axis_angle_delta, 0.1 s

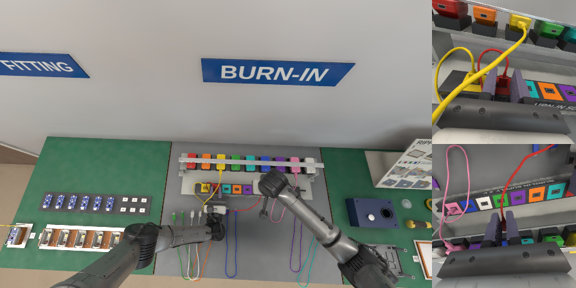R 318 -187 154, 0 0 -100, 4 100 0, 11. L 331 1 63, 100 -5 -6, -5 -100 0, 26. Base. Head 0 69. Camera 216 0 941, 36 0 -93, 0 -100 0

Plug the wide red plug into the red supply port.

right position: 0.0 0.0 0.0; gripper: 0.0
left position: -0.5 0.0 0.1; rotation: 0.01 1.00 0.00 0.7
